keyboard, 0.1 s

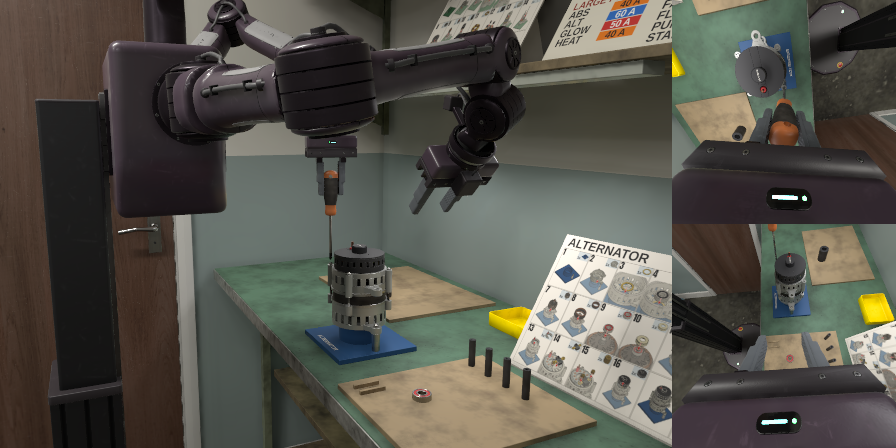R 158 128 927, -29 71 65, 91 0 41, 50. L -12 142 1270, 0 100 0, -99 0 -16, 33. Base. Camera 494, 0 17 99, 100 0 0

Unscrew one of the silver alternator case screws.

L> f2 x10
